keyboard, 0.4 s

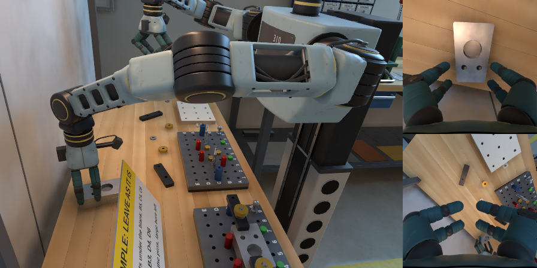R -143 266 962, 0 100 0, 91 0 -42, 17, tips 19 -17 109, 19 17 109, -19 17 109, -19 -17 109. L -238 479 532, 0 100 0, 43 0 -90, 68, tips 19 42 127, 19 -42 128, -19 -42 127, -19 42 128. Base. Camera 516, 4 50 87, 100 -9 0

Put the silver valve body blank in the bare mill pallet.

L> f19 s3 e1 x1
